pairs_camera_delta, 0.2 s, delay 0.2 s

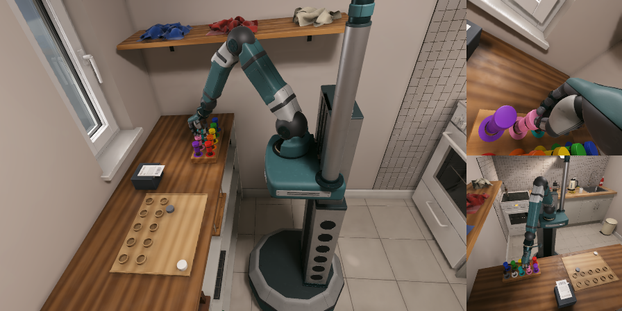R -190 -114 1355, 10 77 63, -78 -33 53, 4, tips 15 39 122, 21 57 124, 4 58 124. Base. Camera 870, -10 -78 -62

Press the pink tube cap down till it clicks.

position x=+1 y=+10 z=+8 rotation rx=+0.0 ry=+0.1 rz=+0.0 grip=+10 thumb thumb_x=+0 thumb_y=-6 thumb_z=+2 index index_x=+1 index_y=+4 index_z=+1 middle middle_x=+0 middle_y=+2 middle_z=+1 | base forward=+0 left=+0 turn_left=+0.0
